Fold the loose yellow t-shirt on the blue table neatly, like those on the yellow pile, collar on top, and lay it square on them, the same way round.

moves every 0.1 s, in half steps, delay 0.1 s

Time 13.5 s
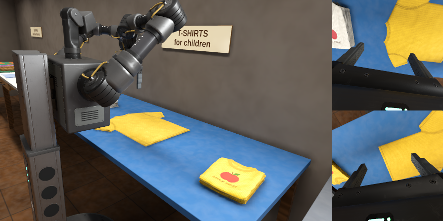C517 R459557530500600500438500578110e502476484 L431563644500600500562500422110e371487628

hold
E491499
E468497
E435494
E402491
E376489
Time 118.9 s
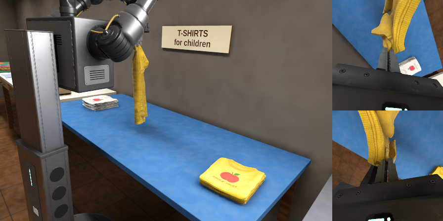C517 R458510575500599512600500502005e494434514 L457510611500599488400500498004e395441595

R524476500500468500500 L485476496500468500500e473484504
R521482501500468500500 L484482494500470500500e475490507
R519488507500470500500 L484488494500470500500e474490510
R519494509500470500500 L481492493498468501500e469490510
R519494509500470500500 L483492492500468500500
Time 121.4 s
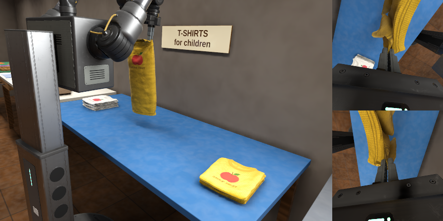C517 R475502583489599506548500588005e491431512 L443502601511599494452500412004e371434603

hold
hold
hold
hold
hold
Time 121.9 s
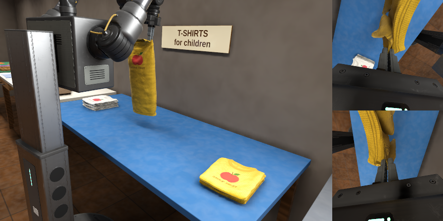C517 R475502583489599506548500588005e491431512 L443502601511599494452500412004e371434603

hold
hold
hold
hold
hold
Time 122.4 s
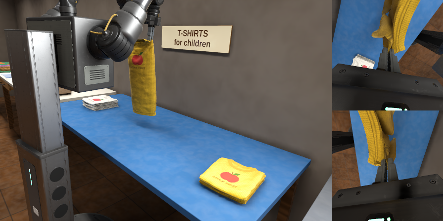C517 R475502583489599506548500588005e491431512 L443502601511599494452500412004e371434603

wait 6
E495500
E474500
E444500
E418500
E409500
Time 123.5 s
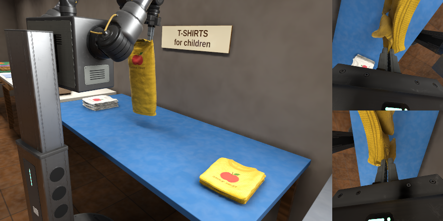C517 R475502583489599506548500588005e491431512 L443502601511599494452500412004e371434603

E424500
hold
hold
hold
hold
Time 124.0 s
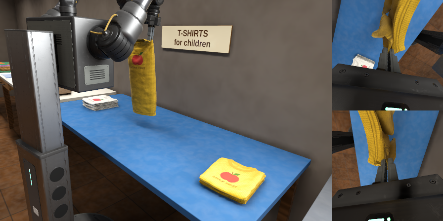C517 R475502583489599506548500588005e491431512 L443502601511599494452500412004e371434603

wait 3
B500500499
B499500495
B497500488
B496500480
B494500473
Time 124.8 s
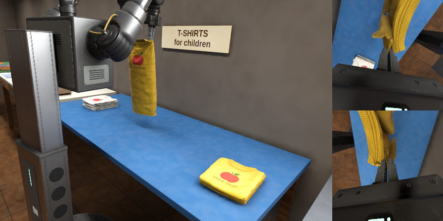C517 R476502582489599506549500587005e491431510 L444502600511599493451499413004e372434603

L504498495 B493500466
R502498497 B491500459
B490500453
B488501447
R499500497 B487501441
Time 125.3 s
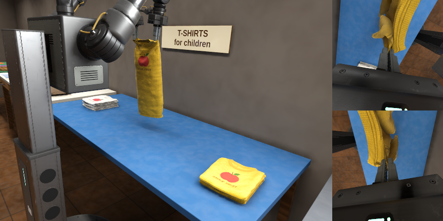C517 R485502567490599507560500580005e490431494 L456502589509599492439499420004e385434601

B486501436
B486501432
R499498497 B485501428
L501500498 B484501424
R499498498 B483501421
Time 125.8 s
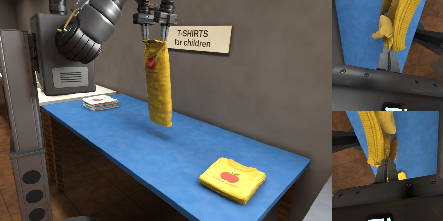C517 R495502539492599509576500565005e483431464 L471502568508599490424500435004e407434594

B482501419
B481502415
L496498498 B481502414
B482502414
B482502417
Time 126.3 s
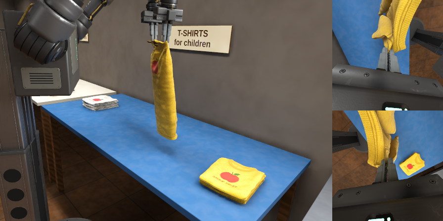C517 R498502494496599511593500536005e464431430 L485502529504599488407499464004e431434577

B482502416
B482502417
B483502420
B483502422
B484502425
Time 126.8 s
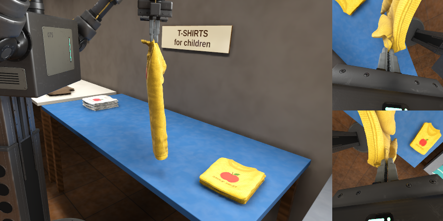C517 R487502454499599512600500506005e434431403 L485502491500599488400499495004e448434553

B484501428
B485501433
B486501436
B488501440
R501500502 B489501447
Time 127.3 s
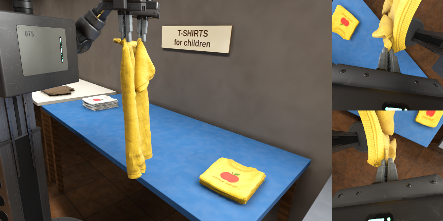C517 R468502424503599512598500479005e404431389 L476502461497599488402499521004e457434530

L501500502 B490501452
B491501459
B493501466
L501500504 B494501473
B496501479
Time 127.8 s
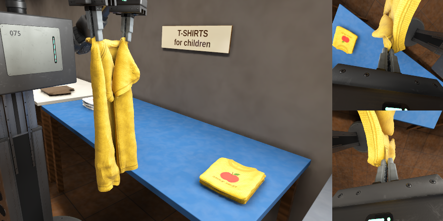C517 R452502408505599511593500463005e384431384 L466502443495599489407500537004e459434514

R503500503 B497501486
L501500501 B499501493
B504501498
B513501500
B523501498
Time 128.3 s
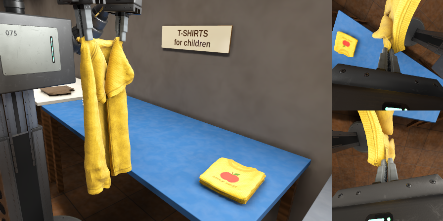C517 R448502405505599511591500459005e379431384 L463502439495599489409500541004e460434511

B533500495
B542500493
B550500494
B557500495
L503500500 B562499494
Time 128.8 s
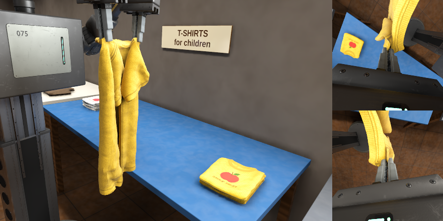C517 R465502396505599511592500460005e396431374 L480502430495599489408500540004e476434502

B565499495
B568499496
B566499498
B565499498
B562499499
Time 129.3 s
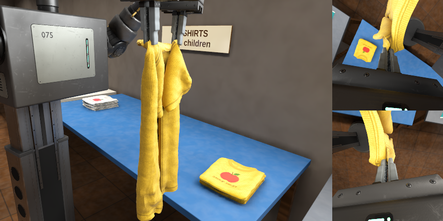C517 R495502377505599511591500459005e425431356 L510502411494599489409499541004e506434482

B558499499
B551499500
B543499501
B535499502
B526499502
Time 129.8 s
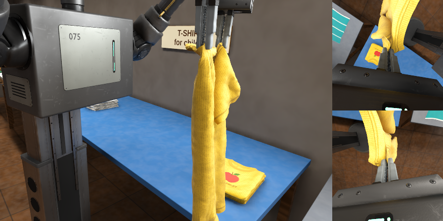C517 R520502360505599511591500459005e449431340 L535502394494599489409499541004e531434466

B515499502
B506499503
B502499508
B502499516
B505499526
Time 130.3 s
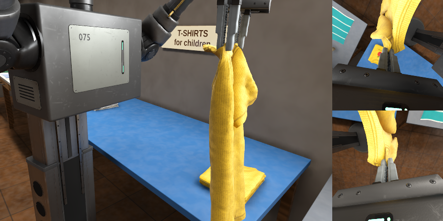C517 R526502357505599511591500459005e456431336 L541502391494599489409499541004e537434463

B508500535
R508502500 L508504500500500500500 B510500544
R507502502 L507502502 B511500553
B513500560
B515500566
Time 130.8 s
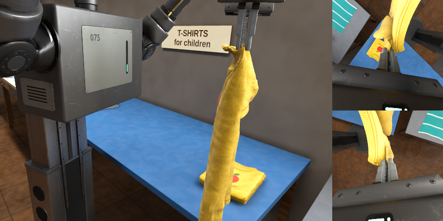C517 R540502370503599512596500472005e473431339 L550502405496599489404500528004e536434476

R498498504 L496498505 B516500572
R501500502 B516501577
B517501581
B518501583
B519501585
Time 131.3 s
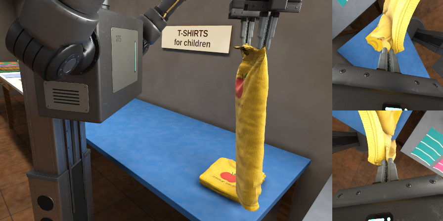C517 R558502395501599512600500496005e504431351 L560502432499599488400500505004e528434500

B518501585
R499498502 B518501583
B518501581
B517501578
B515501573
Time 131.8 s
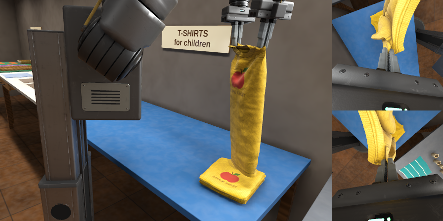C517 R574502436497599512596500528005e535431375 L563502472503599488404500472004e513434524

R498500498 B514501566
B513501558
B511501550
B510500543
L501500496 B508500533
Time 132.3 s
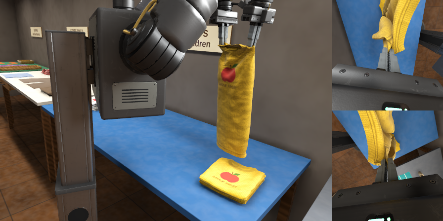C517 R576502467494599510587500550005e552431398 L557502499506599489413500450004e497434538

R501498496 B505500523
B503500513
R499498494 L499498496
hold
hold
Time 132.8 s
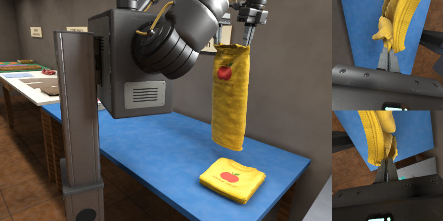C517 R575502478493599510583500556005e557431407 L554502508507599490417500444004e491434542

hold
hold
hold
hold
hold
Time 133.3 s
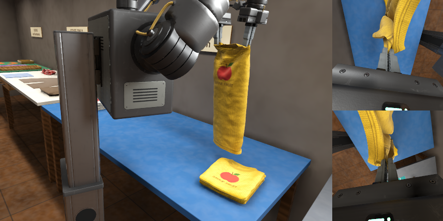C517 R575502477493599510583500556005e557431406 L555502507507599490417500444004e491434542

hold
hold
hold
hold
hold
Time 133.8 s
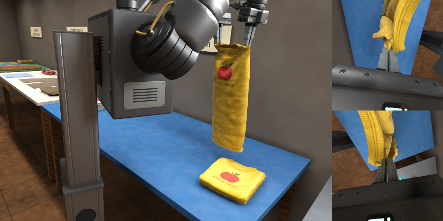C517 R575502477493599510583500556005e557431406 L555502507507599490417500444004e491434542

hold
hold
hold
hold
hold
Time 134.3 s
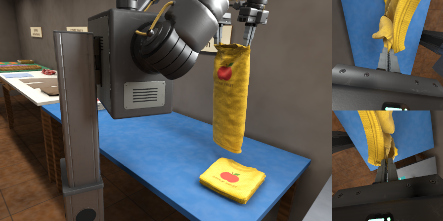C517 R575502477493599510583500556005e557431406 L554502507507599490417500444004e491434542

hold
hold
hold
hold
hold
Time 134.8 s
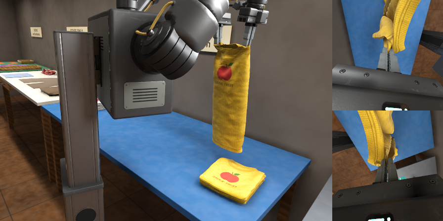C517 R575502477493599510583500556005e557431406 L554502507507599490417500444004e491434542

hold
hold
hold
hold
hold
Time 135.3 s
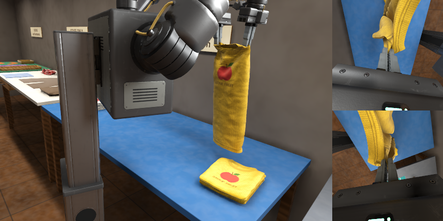C517 R575502477493599510583500556005e557431406 L554502507507599490417500444004e491434542

R506500493500498500500 L504500493500496500500
R513502488500494500500 L507502485500494500500
R519502486500492500500 L511502478500492500500
R522502484500492500500 L513502476500492500500
R522502482500492500500 L513502476500492500500
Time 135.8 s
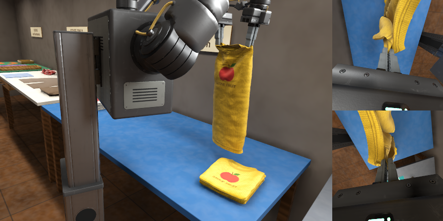C517 R578502475493599510581500559005e557431405 L556502504507599490419500441004e493434540

R520502482500492500500 L513502476500492500500
R520502484500490500500 L511502476500490500500
R520502482500490500500 L511502476500490500500
R522502482500490500500 L514502474500490500500
R525502481500492500500 L514502472500490500500
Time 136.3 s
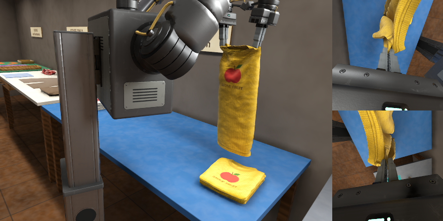C517 R583503471492599509576500565005e558431403 L559503499508599491424500435004e497435536

R525502481500492500500 L514502472500490500500e511498476
R523502480500492500500 L514502472500490500500e507494475
R522502482500490498500 L514502474500490500500e507494475
R522502482500490498500 L512502474500492498500e509496475
R520502484500490500500e509508498 L513504476500492498500e509500477
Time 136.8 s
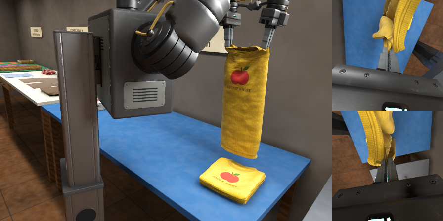C517 R589504466492599509570500571005e559431401 L563504492508599492430500429004e500434530

R520502484498492500500e513510499 L513502476498492500500
R519504486498492500500e510508500 L513502476498490500500
R519502486500492500500e504502499 L513502478500492500500
R517502485500492500500e502504498 L511504480500492500500
R515500487500494500500e504504499 L508500481500492500500
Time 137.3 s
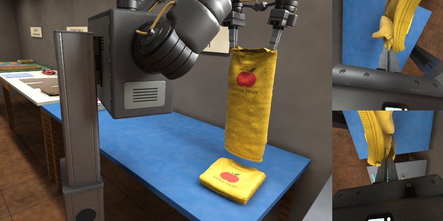C517 R594504462491599508565500576005e561433401 L566504486509599492435500424004e503435525

R510500492500496500500 L505500487
hold
hold
hold
hold
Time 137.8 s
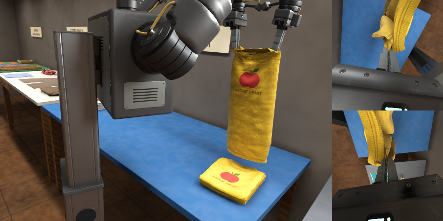C517 R596504461491599508563500578005e562433401 L567505484509599492437500422004e505435522

R498500500
hold
R498500498
hold
hold
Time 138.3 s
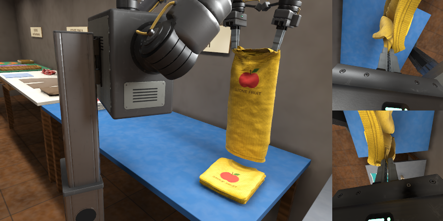C517 R596505460491599508563500578005e562433400 L567505484509599492437500422004e505435522

hold
hold
hold
hold
hold
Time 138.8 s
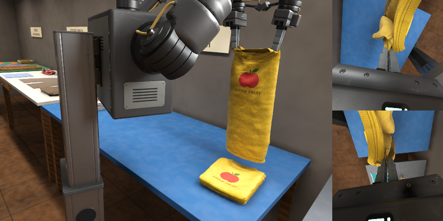C517 R596504460491599508563500578005e562433400 L567504484510599492437500422004e505435522

hold
hold
hold
hold
R498502500 L498502498
R496512499500496500500 L493512492500496500500
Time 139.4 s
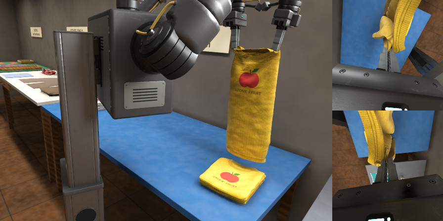C517 R596504460491599508563500578005e562433400 L567504484510599492437500422004e505435522

R493524494500490500500 L487524485500492500500
R490530490502490498500 L480530477502490498500
R485530483505492497500 L477530475504492499500
R479528475507496495500 L476528470505496497500
R476526470507496495500 L475526466505498495500
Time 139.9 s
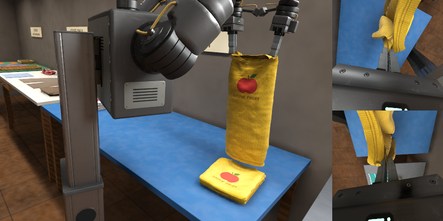C517 R594510459491599508559498581005e565435395 L564510480511599494441502419004e506437524

R472526467507498495500 L473526465508498493500
R471526465507500495500 L471528465507500495500
R473530465505502495500 L472530467505500497500
R473532465 L472532467502502498500
R473534465502502498500 L474534468502502498500e510504482
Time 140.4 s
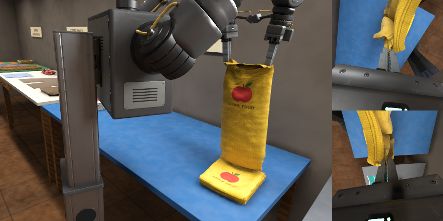C517 R588517451495599514558491581005e568437380 L557517472515599500442508419003e508438521

R473534465 L474536468502502498500
R475536466 L476536468
R475538466500502502500 L476538468500502500500
R477538466 L478538471498502502500
R478538469498504502500 L477538473498502502500
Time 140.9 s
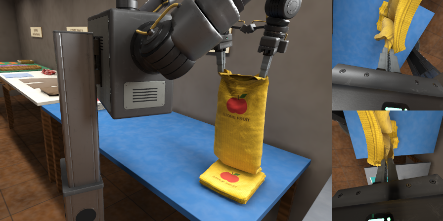C517 R582525443496599515558490581005e571441370 L552525464516599501441510420003e512441517

R478538471 L479536473497502503500
R478538471495502503500 L479538473497502503500
R480536471495502503500 L481538475495502503500
R483536474495502503500 L483536476495502503500
R482536478495502505500 L484536478495502503500
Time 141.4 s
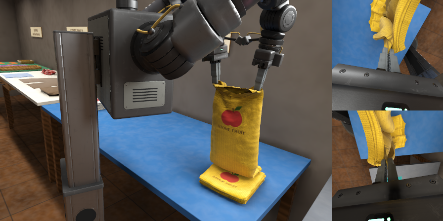C517 R576536434495599513561493579005e574445366 L546536457514599498439507421003e518446514

R484532480e520528492 L486532481495502503500
R490520488e516524493 L490520490
hold
R498500500
hold
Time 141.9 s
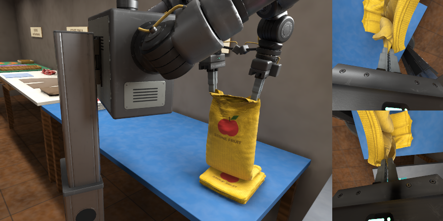C517 R573542430493599511562496579005e577450364 L544542453511599495438503421004e521451513

hold
R500498500
hold
R502498500
R502498500
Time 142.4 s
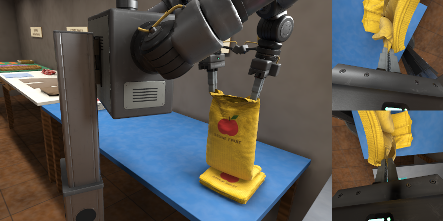C517 R573542430493599511561496579005e577450364 L543542453511599495438503421004e521451513

L500500500
hold
hold
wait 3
R494512490495502503500 L496512491498500502500
R488526481492502507500 L492526482493502505500
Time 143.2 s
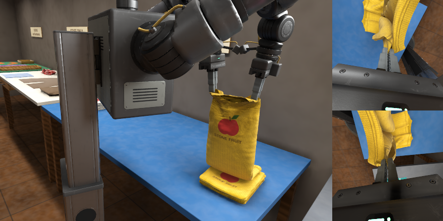C517 R573542430493599511562496579005e577450364 L544542453511599495438503421004e521451513

R485538474490502508500 L489536475492502507500e519528498
R486540472490502506500 L487538475490502506500e519530496
R484542470490502506500 L487542473490502506500e520532494
R482544470492502507500e521536498 L484544472490500506500e522538494
R485548474492500507500e529552498 L485548474492500507500
